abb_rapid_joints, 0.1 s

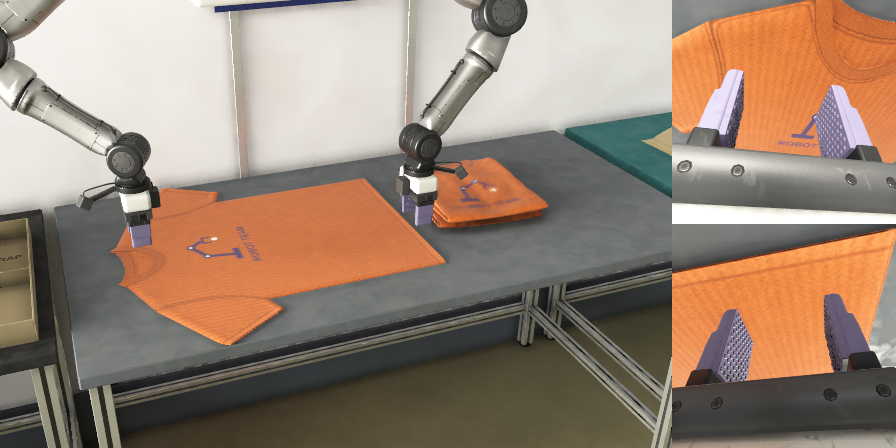R joints -32 52 -73 97 -27 -43 9, -133 -312 884, 0 0 -100, -100 -2 0, 60. L joints -13 59 -100 110 -27 -56 22, -121 309 940, 0 0 -100, 100 1 0, 60. Torso joints 675. Base. Camera -1640 406 1718, 84 -29 -46, -33 -94 -1
T_ROB_R: MoveAbsJ [-31.7,52.1,-73.4,96.9,-27.0,-43.4,8.6], vmax, fine, tool0;
T_ROB_R: g_MoveTo 60.0;
T_ROB_L: MoveAbsJ [-13.0,58.9,-100.5,109.7,-27.0,-55.7,22.2], vmax, fine, tool0;
T_ROB_L: g_MoveTo 60.0;
Set_torso [674.5];
Set_base [0.0,0.0,0.0];

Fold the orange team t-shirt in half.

T_ROB_R: MoveAbsJ [-30.9,50.3,-73.2,93.3,-26.9,-41.4,8.6], vmax, fine, tool0;
T_ROB_L: MoveAbsJ [-13.4,55.4,-99.6,102.9,-27.2,-52.5,23.7], vmax, fine, tool0;
Set_base [-0.1,-0.2,0.0];
